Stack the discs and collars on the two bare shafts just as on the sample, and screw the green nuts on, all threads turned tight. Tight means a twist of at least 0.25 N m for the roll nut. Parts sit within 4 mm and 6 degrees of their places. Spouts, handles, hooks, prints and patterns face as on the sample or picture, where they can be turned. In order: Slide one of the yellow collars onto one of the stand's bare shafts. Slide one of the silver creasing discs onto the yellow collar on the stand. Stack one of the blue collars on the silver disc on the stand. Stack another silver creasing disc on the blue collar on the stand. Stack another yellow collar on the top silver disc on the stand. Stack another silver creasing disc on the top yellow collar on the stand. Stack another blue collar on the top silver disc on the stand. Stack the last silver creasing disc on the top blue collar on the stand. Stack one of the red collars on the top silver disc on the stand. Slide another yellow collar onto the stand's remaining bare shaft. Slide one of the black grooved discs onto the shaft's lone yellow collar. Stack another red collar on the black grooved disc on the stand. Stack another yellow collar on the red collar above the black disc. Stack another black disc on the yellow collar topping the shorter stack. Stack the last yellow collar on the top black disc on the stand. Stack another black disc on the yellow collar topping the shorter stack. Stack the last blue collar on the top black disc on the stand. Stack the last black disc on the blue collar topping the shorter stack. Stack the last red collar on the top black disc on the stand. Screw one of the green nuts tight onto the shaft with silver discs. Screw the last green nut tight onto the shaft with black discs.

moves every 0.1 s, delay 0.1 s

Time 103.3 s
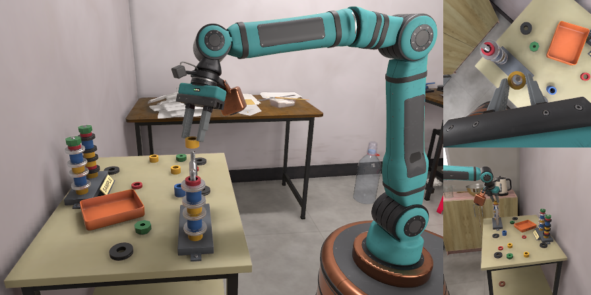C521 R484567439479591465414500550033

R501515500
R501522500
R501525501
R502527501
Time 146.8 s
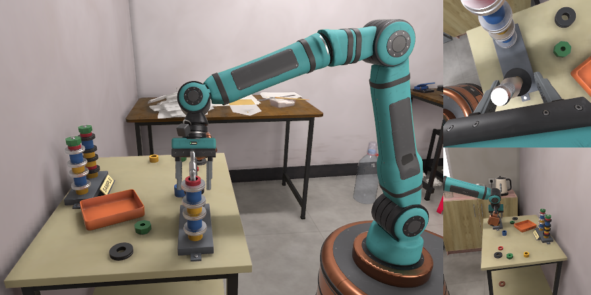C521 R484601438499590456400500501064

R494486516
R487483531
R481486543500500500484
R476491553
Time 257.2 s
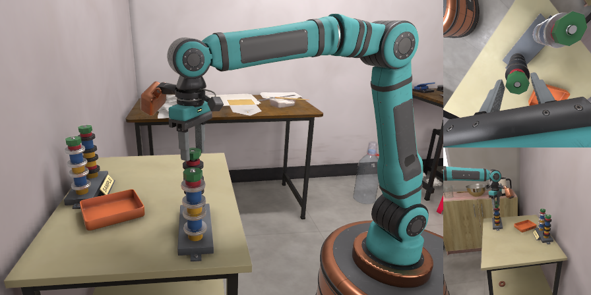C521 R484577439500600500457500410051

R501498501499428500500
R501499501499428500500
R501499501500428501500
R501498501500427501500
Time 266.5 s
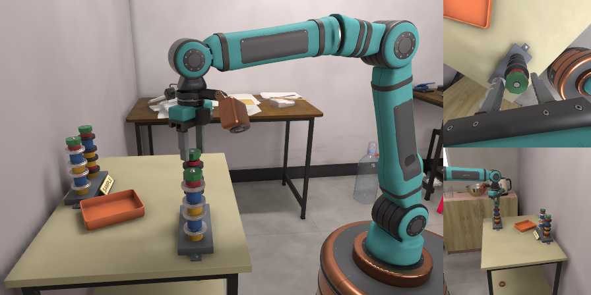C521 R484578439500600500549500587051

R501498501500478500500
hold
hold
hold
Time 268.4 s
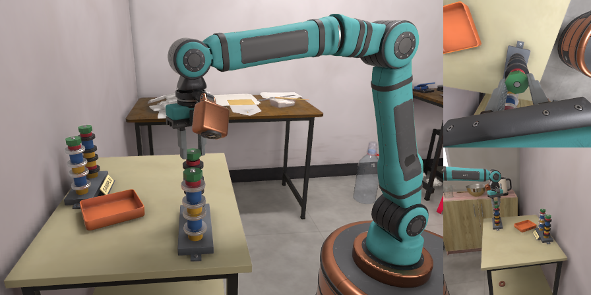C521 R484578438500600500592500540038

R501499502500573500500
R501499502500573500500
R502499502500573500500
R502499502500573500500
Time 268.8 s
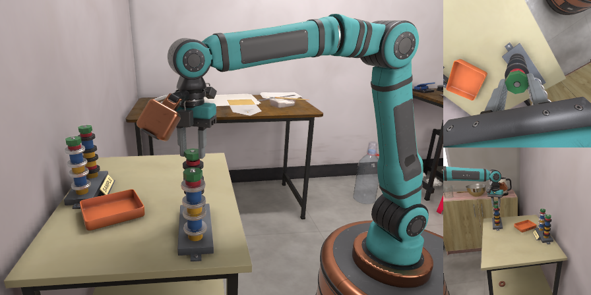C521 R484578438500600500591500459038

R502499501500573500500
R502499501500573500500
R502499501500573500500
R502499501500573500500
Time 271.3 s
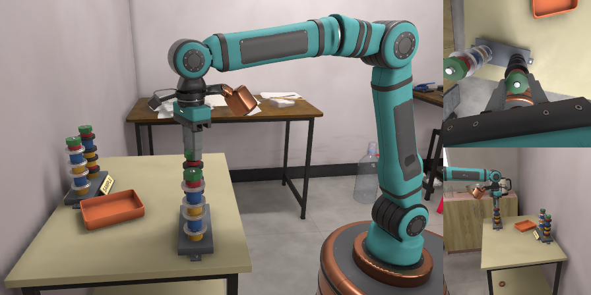C521 R484578439500600500449500586048

R501498501
R501498501500491500500
R501498501500474500500
R501498501500456500500
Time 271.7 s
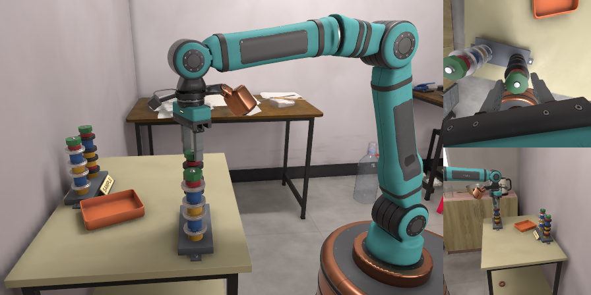C521 R484578439500600500445500584051

R501498501500441501500
R501498501500433501500
R501499501500429501500
R501499501500427500500
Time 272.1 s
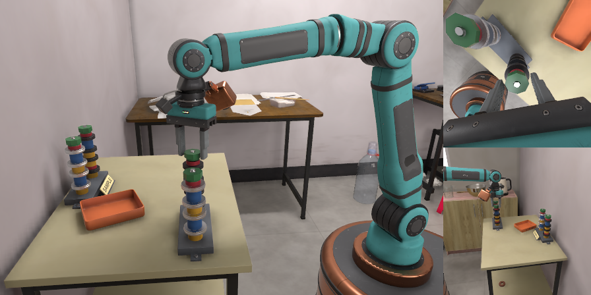C521 R484578439500600500406500533051

R501499501500427500500
R501498501500427501500
R501498501500427501500
R502498501500427501500
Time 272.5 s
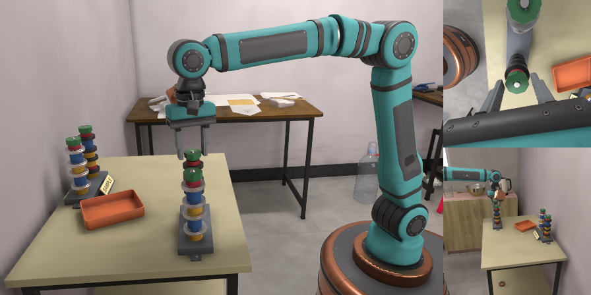C521 R484578439500600500412500453051

R501499501500427501500
R501499501500427501500
R501498501500428500500
R501498501500428500500
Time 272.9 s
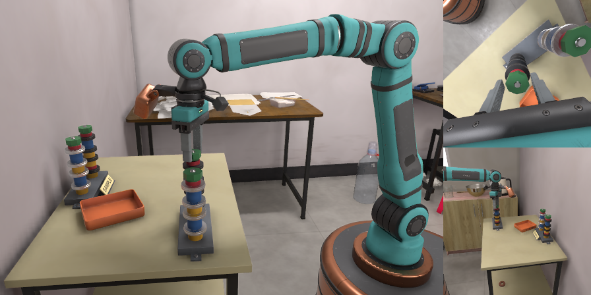C521 R484578439500600500475500403051

R501499501500427500500
R501499501499427500500
R501498501499427500500
R501498501499427500500
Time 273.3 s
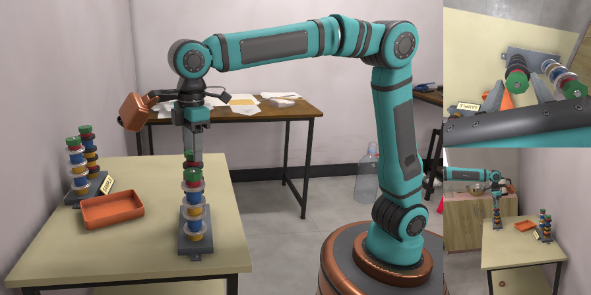C521 R484578439500600500555500416051

R501498501500427500500
R501499501500427500500
R501499501500427500500
R501499501500428500500
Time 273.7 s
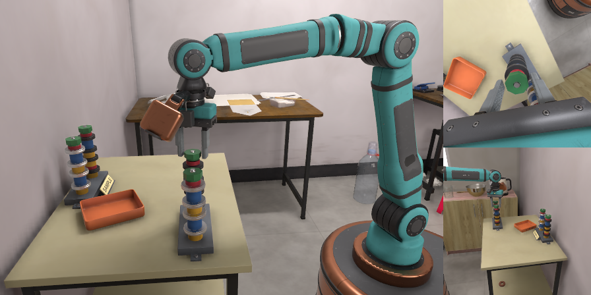C521 R484578439500600500599500484051

R501499501500428500500
R501498501500427499500
R501499501500427499500
R501499501500433499500
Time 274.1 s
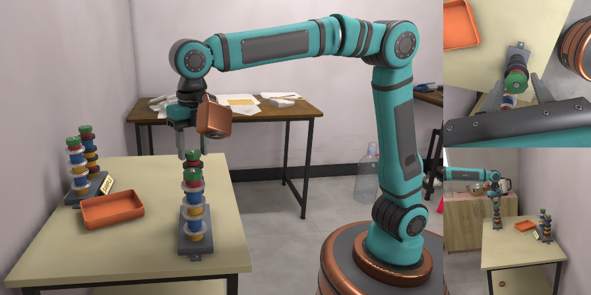C521 R484578439499600500578500562051

R501499501500445500500
R501498501500461500500
R501498501500478500500
hold
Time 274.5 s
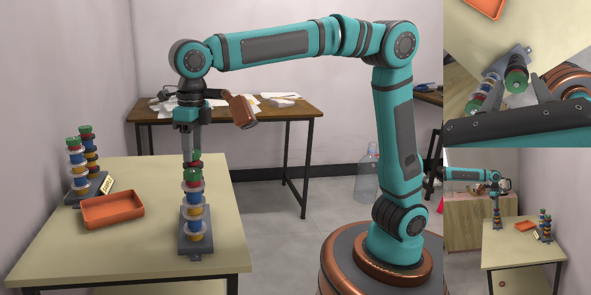C521 R484578439500600500529500596051

hold
hold
hold
R501499500500500500477
hold
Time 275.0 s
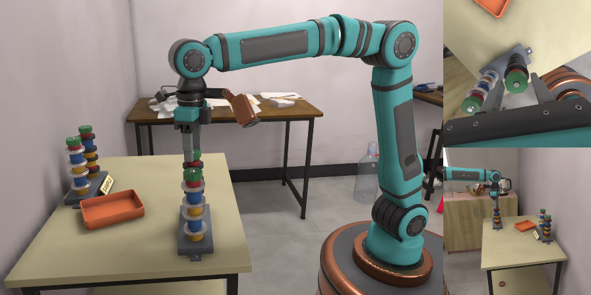C521 R484578439500600500525500597051

hold
hold
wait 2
R501498501500518500500
R501499501500536500500
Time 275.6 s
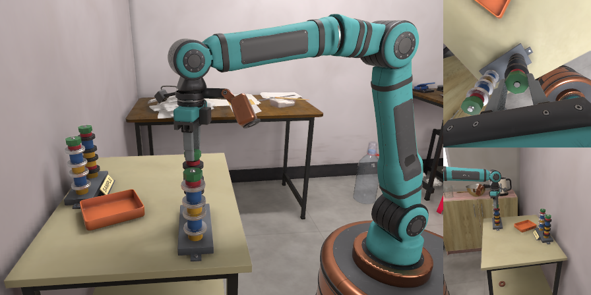C521 R484578438500600500525500597038

R501499501500554500500
R501499501500564500500
R501499502500570500500
R501499502500572500500
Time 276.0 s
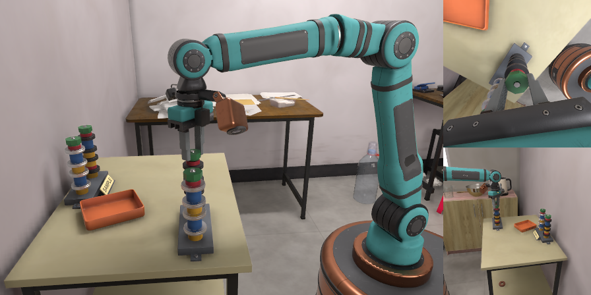C521 R484578438500600500568500573038

R501499502500573500500
R501499502500573500500
R501499502500573500500
R501499502500573500500
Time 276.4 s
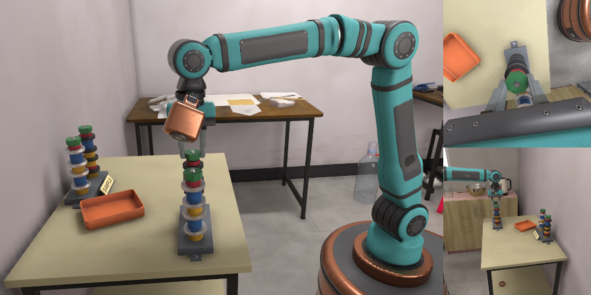C521 R484578438500600500600500500038

R502499502500573500500
R502499502500573500500
R502499502500573500500
R502499501500573500500
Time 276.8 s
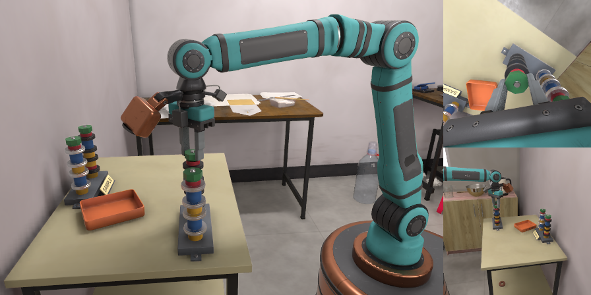C521 R484578438500600500567500426038

R502499501500573500500
R502499501500573500500
R502499501500573500500
R502499501500572500500
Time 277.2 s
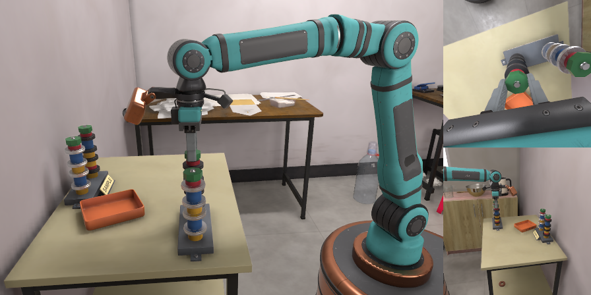C521 R484578438500600500490500400038

R502499501500572500500
R502499501500573500500
R502499501500573500500
R502499501500573500500
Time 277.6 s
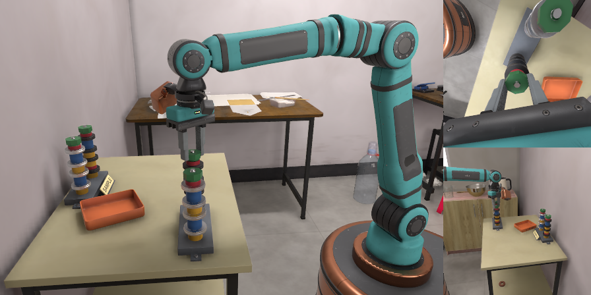C521 R484578439500600500420500439038

R502499501500573500500
R501499501500573500500
R501499501500573500500
R501499501500571500500
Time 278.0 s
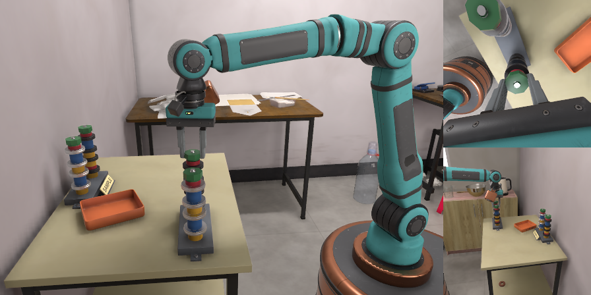C521 R484578439500600500402500518038

R501499501500561500500
R501499501500548500500
R501498501500530500500
hold
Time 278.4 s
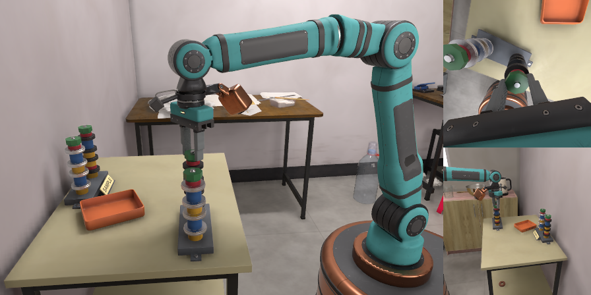C521 R484578439500600500438500578038

hold
hold
hold
hold
R501498501500500500513
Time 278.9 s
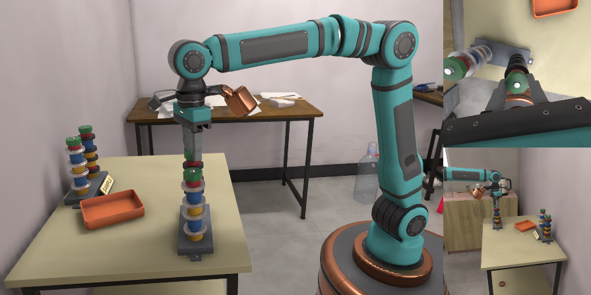C521 R484578439500600500449500586038

hold
hold
hold
R501499501500491500500
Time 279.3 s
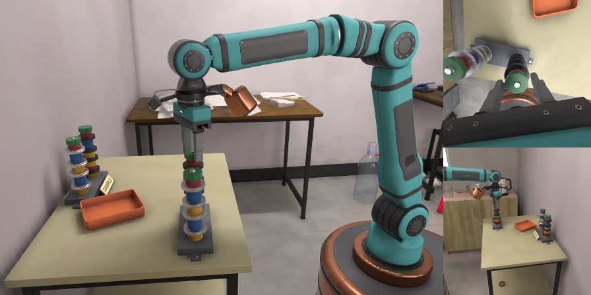C521 R484578439500600500449500586051

R501499501500475500500
R501499501500456500500
R501499501500441500500
R501498501500432500500
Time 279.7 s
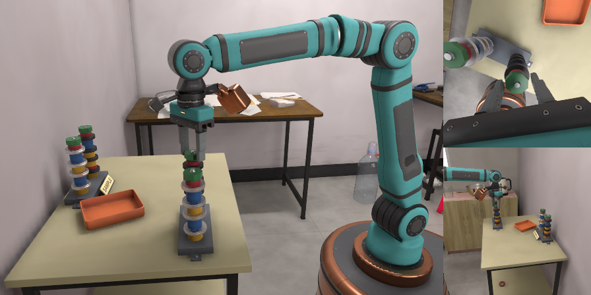C521 R484578439500600500425500566051

R501498501500429501500
R501498501500428501500
R501499501500427501500
R501499501500427500500
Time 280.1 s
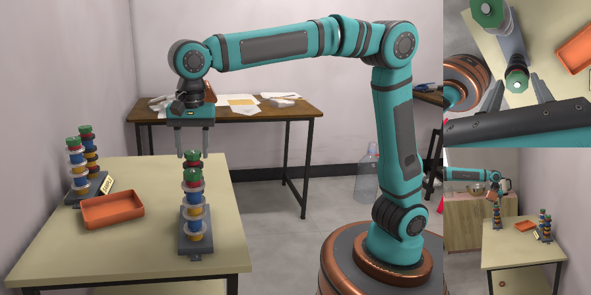C521 R484578439500600500400500493051

R501499501500427500500
R501498501500427500500
R501498501500427501500
R501498501500427501500
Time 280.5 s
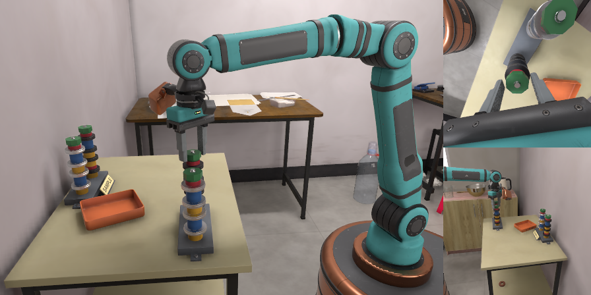C521 R484578439501600500438501421051

R501499501499427501500
R501499501499427500500
R501499501500428500500
R501498501500428500500
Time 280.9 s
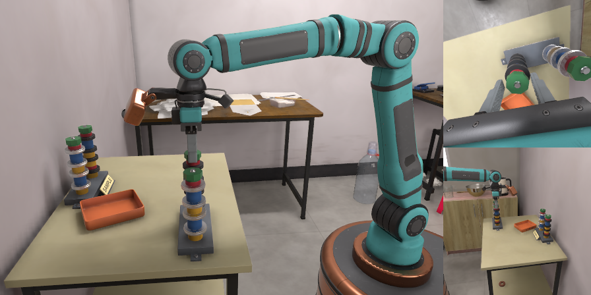C521 R484578439500600500517500401051

R501498501500427500500
R501498501499427500500
R501499501499427500500
R501499501500427500500
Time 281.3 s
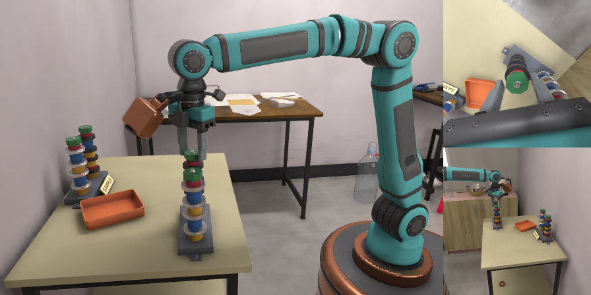C521 R484578439500600500584500446051

R501499501500427500500
R501498501500427500500
R501498501500428499500
R501498501500428499500
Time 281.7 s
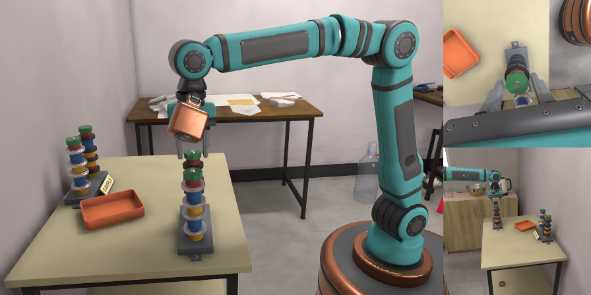C521 R484578439499600500597501525051

R501499501500427500500
R501499501500433500500
R501499501500444500500
R501499501500461500500
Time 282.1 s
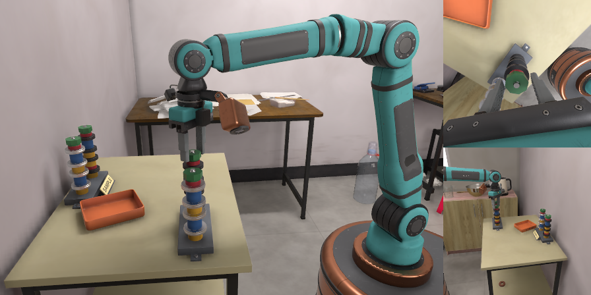C521 R484578439499600500549501587051

R501499500500478500500
hold
hold
hold
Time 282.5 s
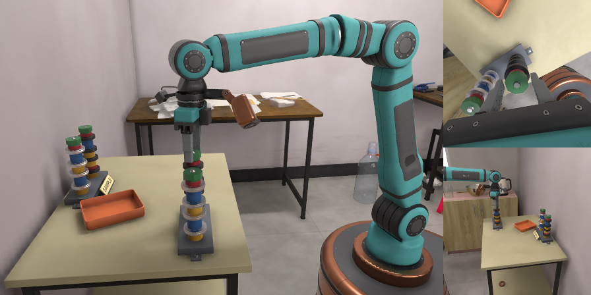C521 R484578438499600500525501597051

hold
R501498501500501500477
hold
hold
R501498501500500500500
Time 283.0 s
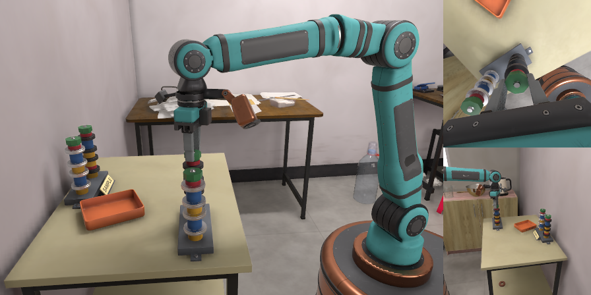C521 R484578438500600500525500597038

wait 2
R501498501500516500500
R501499501500533500500
R501499501500550500500
R501499501500560500500
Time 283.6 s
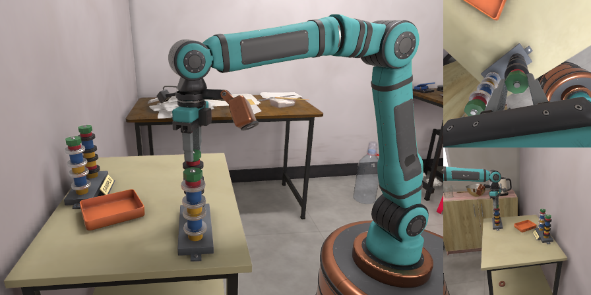C521 R484578438500600500538500592038

R501499502500565500500
R501499502500567500500
R501499502500568500500
R501499502500568500500
